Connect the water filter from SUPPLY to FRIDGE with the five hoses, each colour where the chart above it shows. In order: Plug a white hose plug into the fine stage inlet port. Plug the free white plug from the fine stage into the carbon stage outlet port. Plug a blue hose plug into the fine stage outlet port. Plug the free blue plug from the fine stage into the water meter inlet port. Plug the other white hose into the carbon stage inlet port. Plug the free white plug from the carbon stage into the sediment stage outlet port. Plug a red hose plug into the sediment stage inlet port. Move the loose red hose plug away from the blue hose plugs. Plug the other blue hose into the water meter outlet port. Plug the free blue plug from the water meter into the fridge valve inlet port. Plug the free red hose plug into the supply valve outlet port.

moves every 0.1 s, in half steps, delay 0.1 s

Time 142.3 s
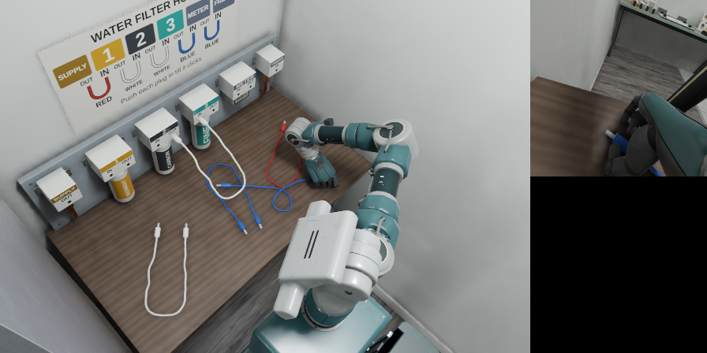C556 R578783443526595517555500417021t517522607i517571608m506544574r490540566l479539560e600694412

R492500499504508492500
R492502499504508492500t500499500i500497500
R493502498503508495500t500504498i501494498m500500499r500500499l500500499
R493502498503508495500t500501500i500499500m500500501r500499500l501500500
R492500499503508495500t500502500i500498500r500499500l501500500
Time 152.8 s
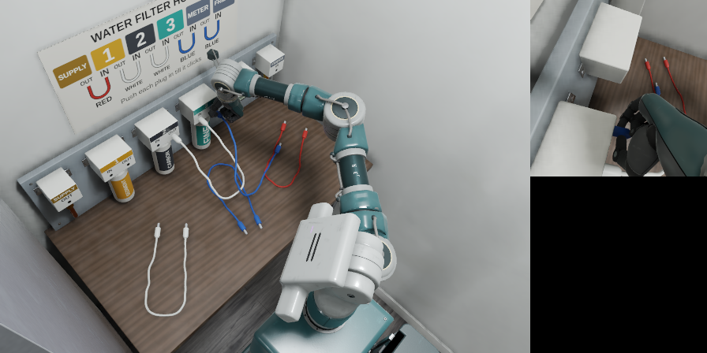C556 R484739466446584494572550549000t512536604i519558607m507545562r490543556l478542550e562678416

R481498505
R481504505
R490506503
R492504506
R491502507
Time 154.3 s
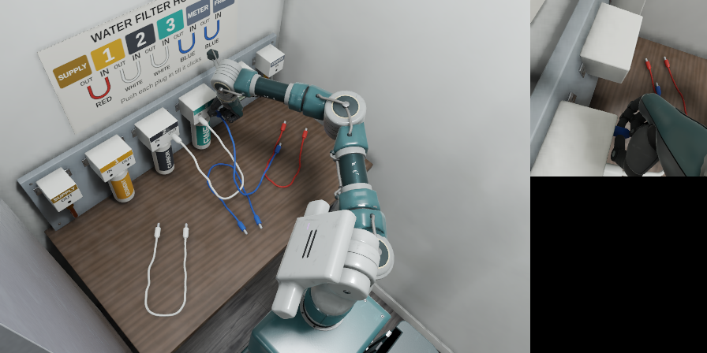C556 R483739466446584494572550549001t515536605i519558607m507545562r490543556l478542550e564678416

hold
R501500494t503512494i502487493
R500500497t499500500i500499500
R502502496t500499500i499500500
R505502493t500498499i499501499
R516498485t500498500i499501499
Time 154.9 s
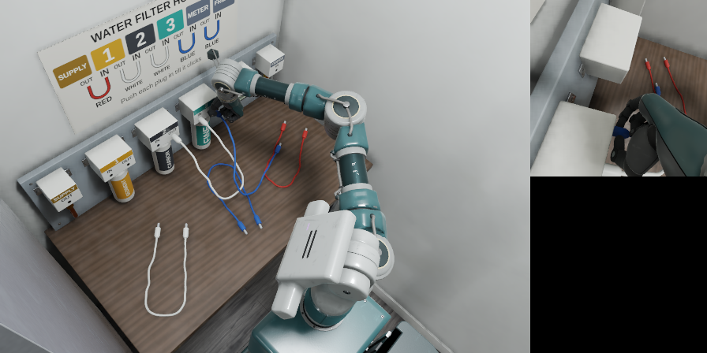C556 R484739466446584494572550549003t514534606i519559609m506545562r490543556l478542550e564678416

R527492476t500497500i500502499e530490499
R542484472502502499500t500492502i499508500m500499504r500498503l501498502
R552482472502506496500t502493501i499508500m500498507r500497504l501498505
R562506479506520488500t502496500i499505500m500498508r500498506
R567538485509534483500t502500499m500499507r500500504l499501504
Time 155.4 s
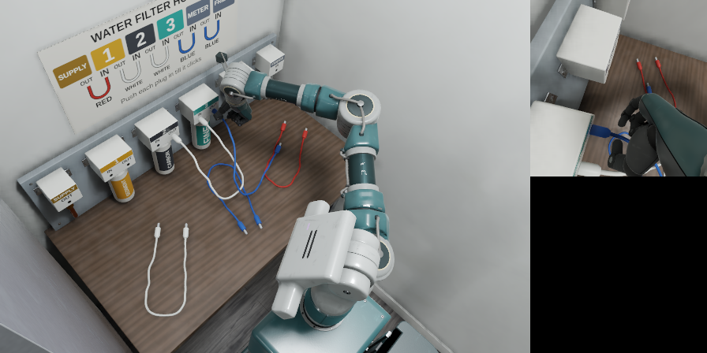C556 R491737461447585496573548548013t515526607i518566608m507544566r490541558l479540552e573675416

R569562491511544476500m500501505r500500503l500499504
R572568494514548473500r500500502l500499504
R572570494516550472500m500501502r500500502l501499503
R573572493516550472500r500500502
R572572494513550472500r500500502
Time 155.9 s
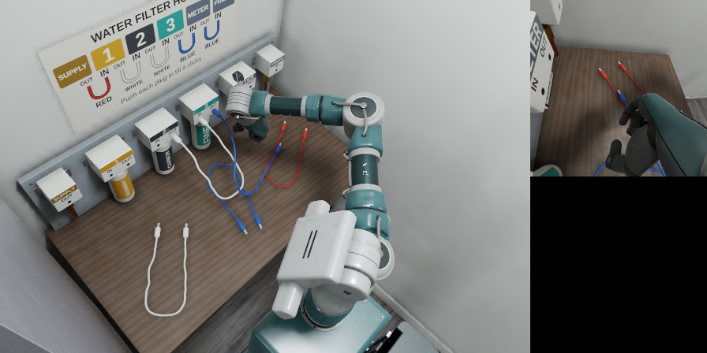C556 R510751460467592521593528521014t517526606i517567608m506544573r490540564l478539559e575678416

R572572494513550472500e464530506
R567568495513548474500e463528504
R563562496514544476500r500500501e467534503
R553550496512538480500e471536502
R540540496509528485500
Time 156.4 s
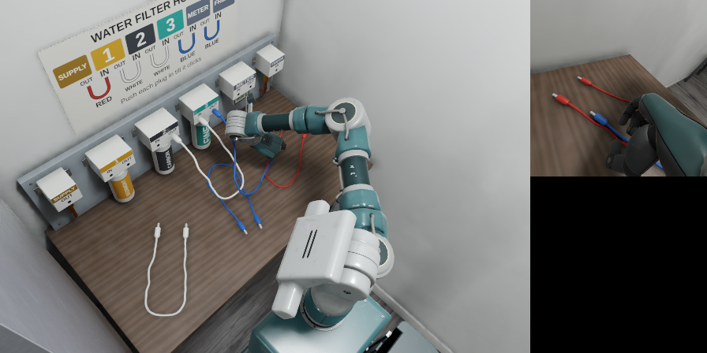C556 R528768460501592538598506483014t517526606i517567608m506544574r490540566l479539559e567685417

R523520497504516492500
hold
hold
hold
hold
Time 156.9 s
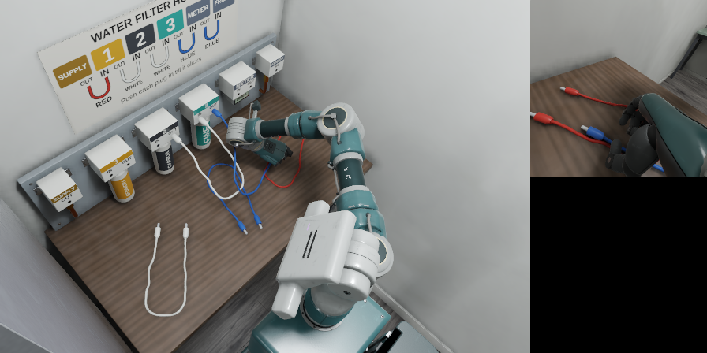C556 R534774460513590541595500470014t517526606i517567608m506544574r490540566l479539559e565689418

R503506507502502506500t500501500i500499500
R507512518506506513500t501506499i501494498m500500499r500500498l500500499e521516501
R510516525509508518500t500501500i500498500m499500500r500499500l501500500e530524502
R510516525508508519500t501507498i501494498m500500498r500500498l500500499e530524502
R509518521507508518500t500499501i500502501m500500501r500500501l500500501e522516498
R507518515506506513500
